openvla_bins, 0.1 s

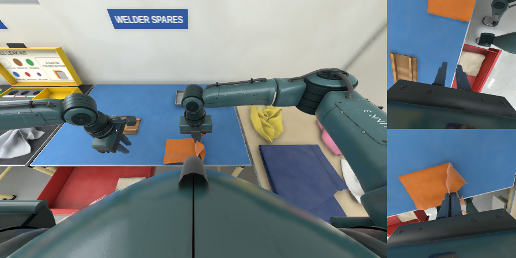R 16 43 528, 7 62 78, 100 -4 -6, 3. L -252 68 484, 9 54 83, 0 84 -55, 22. Base. Head 0 52. Camera 1336, 0 -62 -78

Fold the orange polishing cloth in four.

126 128 128 128 128 128 0 128 128 128 128 128 128 51 128 128 128 128 128
